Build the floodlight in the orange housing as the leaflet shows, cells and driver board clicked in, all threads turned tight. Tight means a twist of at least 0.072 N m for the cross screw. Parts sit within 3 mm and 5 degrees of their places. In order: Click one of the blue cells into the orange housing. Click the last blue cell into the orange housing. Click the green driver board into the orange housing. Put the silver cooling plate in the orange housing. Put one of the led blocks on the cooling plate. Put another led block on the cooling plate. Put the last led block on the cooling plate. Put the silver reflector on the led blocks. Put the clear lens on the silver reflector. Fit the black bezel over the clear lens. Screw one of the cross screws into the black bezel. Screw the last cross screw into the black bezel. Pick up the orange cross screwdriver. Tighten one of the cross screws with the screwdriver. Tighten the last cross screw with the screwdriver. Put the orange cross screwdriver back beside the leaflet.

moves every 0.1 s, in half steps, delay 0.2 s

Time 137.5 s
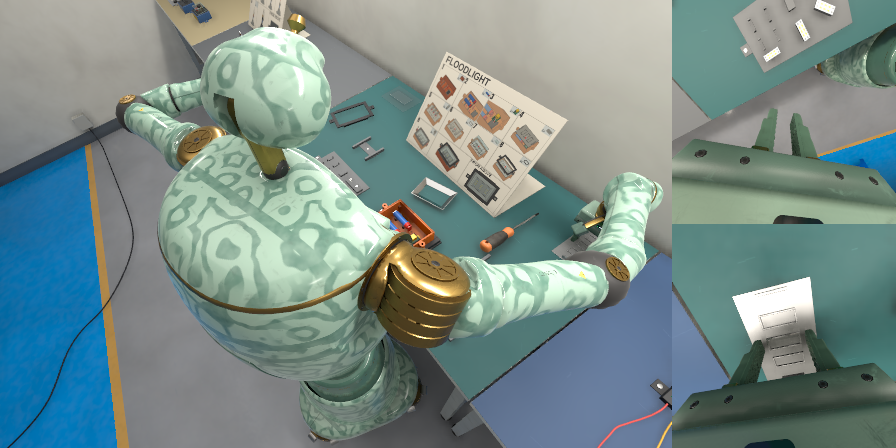C554 R625715364500600500447500585058e579642311 L423671452500600500485500401020e357611424

R499500498500500500460
R499500498500500500490
R500500500500500500490
R500500500500500500490
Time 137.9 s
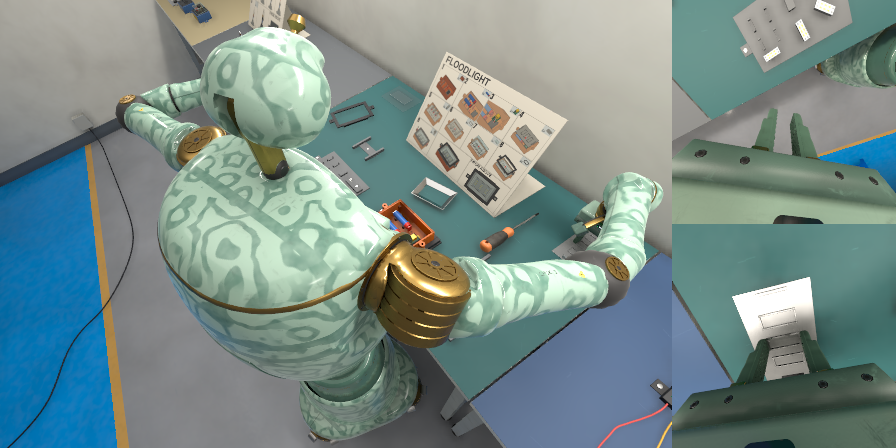C554 R625715364500600500447500585045e579642311 L423671452500600500485500401020e357611424

hold
hold
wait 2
R499472498
R499442498e517472473
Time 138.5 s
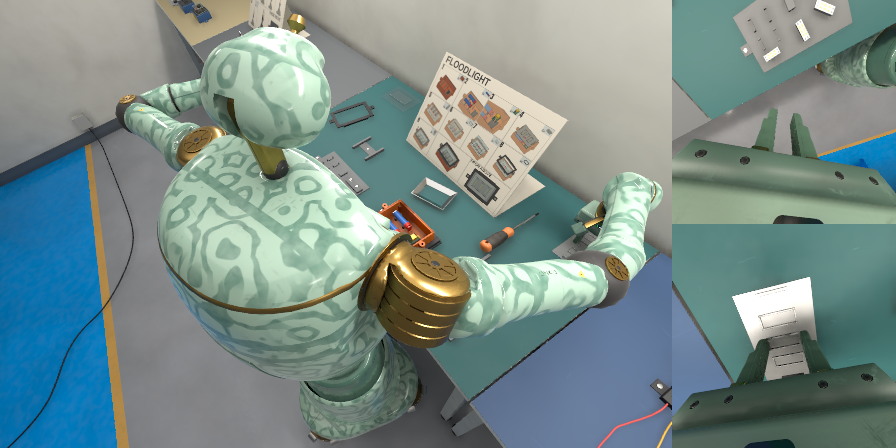C554 R625715364500600499447501585045e579642312 L423671452500600500485500401020e357611424

R499416498
R492404498
R463424486501496502500
R429456474501490502500
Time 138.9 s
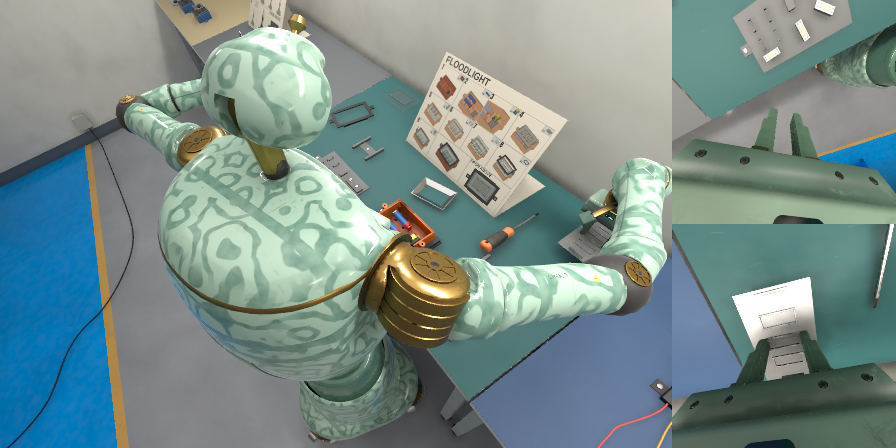C554 R625702364501600500447500585045e582637307 L423671452500600500485500401020e357611424

R405480488499476503500
R395492511497464504500
R392500526498458501500
R393500528498456501500
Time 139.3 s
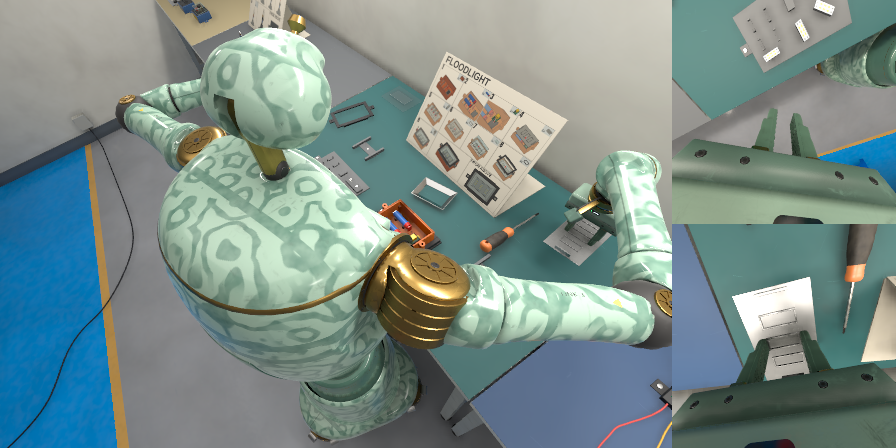C554 R609693362501600501436500577045e584633294 L423671452500600500485500401020e357611424

R393498525499454503500
R392500526499454503500
R393500528501456502500
R391500529501454502500
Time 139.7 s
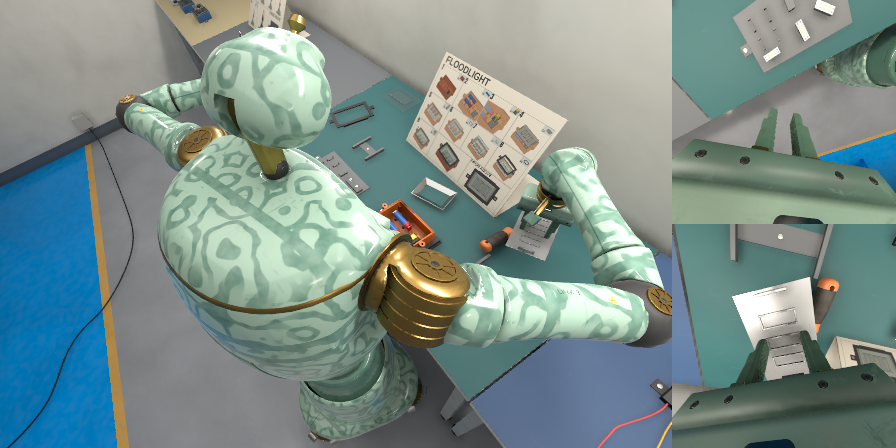C554 R587693368501600500415500552045e583635295 L423671452500600500485500401020e357611424

R394498527500454500500
R394498527498456501500
R394498527498456501500
R396498526500456500500
